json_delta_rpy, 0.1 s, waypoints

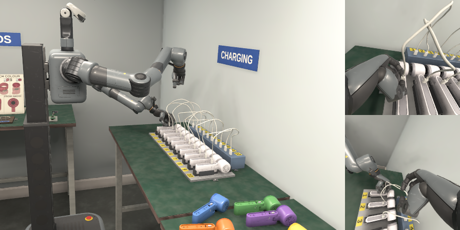R 623 -54 313, -8 2 -100, 53 85 -3, 6, tips 17 30 107, 25 62 109, 6 44 75, -13 40 67. L 634 38 59, 10 -71 -69, -97 -24 11, 0, tips 17 -34 106, 25 -54 109, 6 -45 64, -14 -43 57. Base. Camera -14 -1729 627, 34 91 -25, 94 -34 5

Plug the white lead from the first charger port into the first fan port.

{"right": {"position": {"x": 0.1, "y": -0.2, "z": 0.0}, "grip": 0.07, "thumb": {"thumb_x": -0.3, "thumb_y": -0.7, "thumb_z": 0.4}, "index": {"index_x": 0.0, "index_y": 0.2, "index_z": 0.1}, "middle": {"middle_x": 0.0, "middle_y": 0.0, "middle_z": 0.1}, "ring": {"ring_x": -0.2, "ring_y": 0.7, "ring_z": -0.3}}, "left": {"position": {"x": -1.2, "y": 2.6, "z": 2.0}, "rotation": {"roll": 9.6, "pitch": 0.1, "yaw": -1.1}, "grip": 0.12, "thumb": {"thumb_x": -0.1, "thumb_y": 8.7, "thumb_z": 1.1}, "index": {"index_x": 1.0, "index_y": -11.5, "index_z": 0.0}, "middle": {"middle_x": 0.0, "middle_y": 1.0, "middle_z": 5.0}, "ring": {"ring_x": 0.0, "ring_y": 1.5, "ring_z": 4.5}}}
